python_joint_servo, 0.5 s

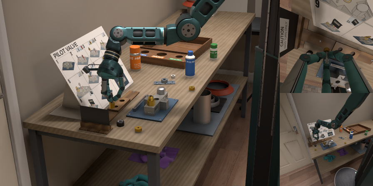R joints 22 31 61 36 -73 115, 572 -136 933, 0 0 -100, -79 -61 0, 6, tips 0 -11 152, 11 6 152, -9 5 152. Torso joints 829. Base. Camera 1010 1365 1636, -32 -86 -40, -93 36 -3
arm.servo_j([0.390, 0.547, 1.057, 0.622, -1.266, 2.007])
arm.gripper.move(0.006)
arm.move_thumb(0.000, -0.011, 0.152)
arm.move_index(0.011, 0.006, 0.152)
arm.move_middle(-0.009, 0.005, 0.152)
torso.move(0.829)
base.move(0.000, 0.000, 0.000)

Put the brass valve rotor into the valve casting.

arm.servo_j([0.476, 0.165, 1.752, 0.553, -1.483, 2.257])
arm.gripper.move(0.002)
arm.move_thumb(0.000, 0.005, 0.143)
arm.move_index(-0.009, -0.005, 0.138)
arm.move_middle(0.012, -0.006, 0.138)
